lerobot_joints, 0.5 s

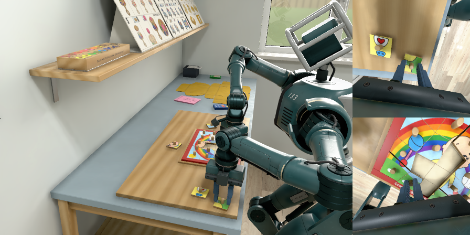R joints 114 2 -110 108 -70 66 50, 318 55 827, -1 0 -100, 73 -68 0, 11. L joints 113 91 -114 129 -91 89 -59, 315 372 819, 1 0 -100, -99 10 -1, 30. Torso joints 256. Base. Camera 262 1169 1409, 24 -90 -38, -96 -26 2
{"right_j1.pos": 114.4, "right_j2.pos": 2.0, "right_j3.pos": -110.1, "right_j4.pos": 107.8, "right_j5.pos": -70.2, "right_j6.pos": 65.8, "right_j7.pos": 50.2, "right_grip.pos": 10, "left_j1.pos": 113.0, "left_j2.pos": 91.3, "left_j3.pos": -113.6, "left_j4.pos": 128.6, "left_j5.pos": -90.9, "left_j6.pos": 89.4, "left_j7.pos": -58.6, "left_grip.pos": 27, "t1.pos": 256.1, "forward.pos": 0.0, "left.pos": 0.0, "turn_left.pos": 0.0}

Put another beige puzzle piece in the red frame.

{"right_j1.pos": 114.2, "right_j2.pos": 1.8, "right_j3.pos": -110.3, "right_j4.pos": 108.0, "right_j5.pos": -70.6, "right_j6.pos": 65.4, "right_j7.pos": 50.6, "right_grip.pos": 27, "left_j1.pos": 113.0, "left_j2.pos": 91.3, "left_j3.pos": -113.7, "left_j4.pos": 128.7, "left_j5.pos": -90.9, "left_j6.pos": 89.4, "left_j7.pos": -58.6, "left_grip.pos": 0, "t1.pos": 256.0, "forward.pos": -0.1, "left.pos": 0.0, "turn_left.pos": 0.0}
